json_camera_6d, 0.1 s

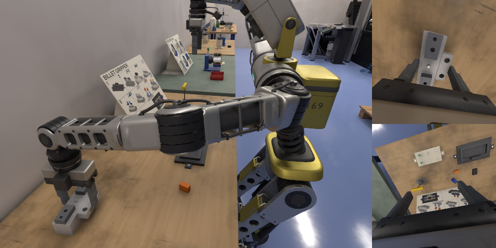R 47 -323 944, 0 88 48, -20 47 -86, 110. L -285 203 587, 0 88 48, 99 5 -9, 71. Base. Camera 507, 0 -88 -48
{"right": {"position": [0.047, -0.323, 0.944], "rotation": [0.979, 0.098, -0.177, -0.202, 0.469, -0.859], "gripper": 0.110}, "left": {"position": [-0.285, 0.203, 0.587], "rotation": [0.102, -0.474, 0.875, 0.995, 0.047, -0.090], "gripper": 0.071}, "base": [0.000, 0.000, 0.000]}

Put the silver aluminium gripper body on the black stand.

{"right": {"position": [0.047, -0.323, 0.944], "rotation": [0.979, 0.098, -0.177, -0.202, 0.469, -0.859], "gripper": 0.110}, "left": {"position": [-0.285, 0.204, 0.587], "rotation": [0.099, -0.474, 0.875, 0.995, 0.045, -0.088], "gripper": 0.061}, "base": [0.000, 0.000, 0.000]}
